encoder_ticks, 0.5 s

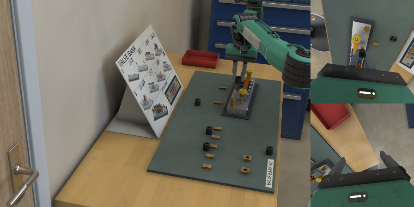R joints 92 15 -85 68 -90 96 -127, 704 -51 151, 0 0 -100, 0 -100 0, 110. L joints 93 65 -89 106 92 -93 -31, 555 375 131, 0 0 -100, 95 30 0, 21. Torso joints 570. Base. Camera -93 1880 837, 50 -74 -46, -82 -57 2
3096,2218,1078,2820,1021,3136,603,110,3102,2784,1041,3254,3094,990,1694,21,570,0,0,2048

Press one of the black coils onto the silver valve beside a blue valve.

3096,2218,1078,2820,1021,3136,603,110,3093,2786,1038,3256,3087,999,1692,0,570,0,0,2048
